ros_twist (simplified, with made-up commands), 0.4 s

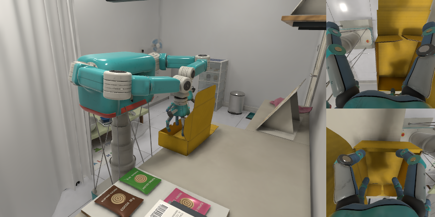R 452 -74 909, 0 7 -100, -70 72 5, 89, tips 0 -51 123, 51 0 124, 0 51 123, -51 0 123. L 376 110 916, -1 0 -100, 74 68 -1, 126, tips 0 95 109, 95 0 109, 0 -94 109, -95 0 109. Base. Camera 857 -856 1327, -51 79 -34, 84 55 2

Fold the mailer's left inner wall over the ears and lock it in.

right_twist: {linear: {x: -0.006, y: 0.163, z: -0.016}, angular: {x: -0.15, y: 0.08, z: -0.05}}
right_gripper: {position: 0.089}
right_thumb: {thumb_x: 0.000, thumb_y: 0.000, thumb_z: 0.000}
right_index: {index_x: 0.000, index_y: 0.000, index_z: 0.000}
right_middle: {middle_x: 0.000, middle_y: 0.000, middle_z: 0.000}
right_ring: {ring_x: 0.000, ring_y: 0.000, ring_z: 0.000}
left_twist: {linear: {x: 0.006, y: 0.211, z: -0.008}, angular: {x: 0.05, y: 0.04, z: 0.00}}
left_gripper: {position: 0.126}
left_thumb: {thumb_x: 0.000, thumb_y: 0.000, thumb_z: 0.000}
left_index: {index_x: 0.000, index_y: 0.000, index_z: 0.000}
left_middle: {middle_x: 0.000, middle_y: 0.000, middle_z: 0.000}
left_ring: {ring_x: 0.000, ring_y: 0.000, ring_z: 0.000}
cmd_vel: {linear: {x: 0.000, y: 0.000}, angular: {z: 0.000}}
